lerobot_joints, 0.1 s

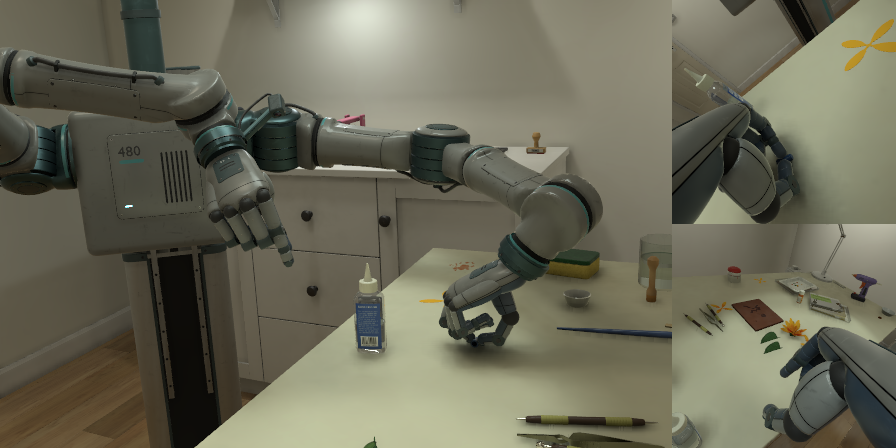R joints 122 12 76 102 58 71 -89, 500 167 169, 3 40 -92, 100 -8 0, 19, tips 15 21 122, 15 74 123, 6 36 87, -9 32 79, -18 32 70. L joints 77 65 100 64 70 132 14, 484 412 0, 0 -1 -100, 49 87 -1, 0, tips 18 -38 104, 20 -56 103, 7 -33 73, -8 -28 67, -17 -31 59. Torso joints 636. Camera 1310 95 400, -96 16 -24, 18 98 -6
{"right_j1.pos": 121.8, "right_j2.pos": 12.0, "right_j3.pos": 75.6, "right_j4.pos": 101.6, "right_j5.pos": 57.6, "right_j6.pos": 71.2, "right_j7.pos": -89.1, "right_grip.pos": 20, "right_thumb_x.pos": 14.9, "right_thumb_y.pos": 21.0, "right_thumb_z.pos": 121.9, "right_index_x.pos": 15.0, "right_index_y.pos": 73.7, "right_index_z.pos": 123.3, "right_middle_x.pos": 6.2, "right_middle_y.pos": 36.3, "right_middle_z.pos": 87.1, "right_ring_x.pos": -8.7, "right_ring_y.pos": 31.7, "right_ring_z.pos": 78.7, "right_little_x.pos": -18.1, "right_little_y.pos": 32.4, "right_little_z.pos": 70.2, "left_j1.pos": 76.6, "left_j2.pos": 65.3, "left_j3.pos": 100.0, "left_j4.pos": 64.1, "left_j5.pos": 70.3, "left_j6.pos": 131.7, "left_j7.pos": 13.7, "left_grip.pos": 0, "left_thumb_x.pos": 18.0, "left_thumb_y.pos": -37.9, "left_thumb_z.pos": 103.6, "left_index_x.pos": 19.7, "left_index_y.pos": -55.6, "left_index_z.pos": 103.0, "left_middle_x.pos": 7.1, "left_middle_y.pos": -32.6, "left_middle_z.pos": 73.3, "left_ring_x.pos": -8.0, "left_ring_y.pos": -28.4, "left_ring_z.pos": 67.2, "left_little_x.pos": -17.0, "left_little_y.pos": -30.7, "left_little_z.pos": 59.0, "t1.pos": 635.6}

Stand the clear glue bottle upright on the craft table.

{"right_j1.pos": 121.8, "right_j2.pos": 12.0, "right_j3.pos": 75.6, "right_j4.pos": 101.6, "right_j5.pos": 57.6, "right_j6.pos": 71.2, "right_j7.pos": -89.1, "right_grip.pos": 20, "right_thumb_x.pos": 14.9, "right_thumb_y.pos": 20.9, "right_thumb_z.pos": 121.9, "right_index_x.pos": 15.1, "right_index_y.pos": 73.9, "right_index_z.pos": 122.7, "right_middle_x.pos": 6.2, "right_middle_y.pos": 36.3, "right_middle_z.pos": 87.2, "right_ring_x.pos": -8.7, "right_ring_y.pos": 31.6, "right_ring_z.pos": 78.3, "right_little_x.pos": -17.8, "right_little_y.pos": 32.7, "right_little_z.pos": 70.7, "left_j1.pos": 76.3, "left_j2.pos": 65.2, "left_j3.pos": 100.0, "left_j4.pos": 64.0, "left_j5.pos": 70.6, "left_j6.pos": 131.2, "left_j7.pos": 13.8, "left_grip.pos": 0, "left_thumb_x.pos": 17.8, "left_thumb_y.pos": -39.7, "left_thumb_z.pos": 101.8, "left_index_x.pos": 20.0, "left_index_y.pos": -52.0, "left_index_z.pos": 100.7, "left_middle_x.pos": 7.1, "left_middle_y.pos": -32.5, "left_middle_z.pos": 73.2, "left_ring_x.pos": -8.1, "left_ring_y.pos": -28.4, "left_ring_z.pos": 65.9, "left_little_x.pos": -16.2, "left_little_y.pos": -30.9, "left_little_z.pos": 59.8, "t1.pos": 635.6}
